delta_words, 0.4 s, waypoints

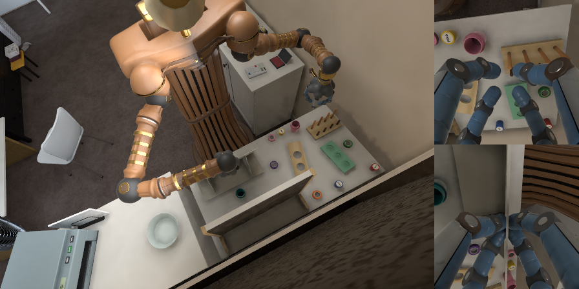R -142 1099 381, -14 95 29, 34 -23 91, 3, tips 0 -11 179, 12 1 178, 1 12 178, -11 0 178. L 375 1114 732, 0 100 0, 44 0 90, 30, tips 0 25 179, 25 0 179, 0 -25 178, -25 0 179. Base. Camera 2141, -15 90 41, 99 17 0

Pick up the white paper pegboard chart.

R left 13 up 15 away 29 tipnear 5 tipright 3 close 3t500515490i480495488m496480488r521501486 L right 0 close 1t500500500i501500500m500500500r500500500 B500500500
